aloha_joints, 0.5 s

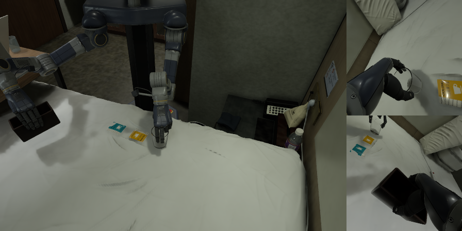R joints 56 76 -47 59 83 -93 -48, 563 -401 795, 0 0 -100, 71 71 0, 71, tips 21 5 124, 20 92 125, 3 90 126, -13 89 122, -28 95 107. L joints -15 45 4 87 -13 -96 11, 595 119 722, 0 0 -100, -100 -10 0, 65, tips 15 -5 125, 23 -84 125, 6 -86 125, -10 -43 56, -22 -42 50. Torso joints 322. Base. Camera 1294 150 1481, -73 3 -68, 3 100 1
[-0.260, 0.781, 0.067, 1.523, -0.225, -1.669, 0.200, 0.68, 0.015, -0.005, 0.125, 0.023, -0.084, 0.125, 0.006, -0.086, 0.125, -0.010, -0.043, 0.056, -0.022, -0.042, 0.050, 0.973, 1.335, -0.824, 1.035, 1.444, -1.628, -0.833, 0.74, 0.021, 0.005, 0.124, 0.020, 0.092, 0.125, 0.003, 0.090, 0.126, -0.013, 0.089, 0.122, -0.028, 0.095, 0.107, 0.322, 0.000, 0.000, 0.000]

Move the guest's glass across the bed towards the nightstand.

[-0.262, 0.774, 0.067, 1.520, -0.226, -1.659, 0.204, 0.53, 0.015, -0.023, 0.125, 0.023, -0.077, 0.125, 0.006, -0.074, 0.124, -0.010, -0.044, 0.056, -0.021, -0.042, 0.050, 0.973, 1.336, -0.823, 1.036, 1.444, -1.629, -0.832, 0.59, 0.019, 0.046, 0.117, 0.021, 0.071, 0.125, 0.004, 0.075, 0.124, -0.012, 0.085, 0.122, -0.028, 0.095, 0.108, 0.322, 0.000, 0.000, 0.000]
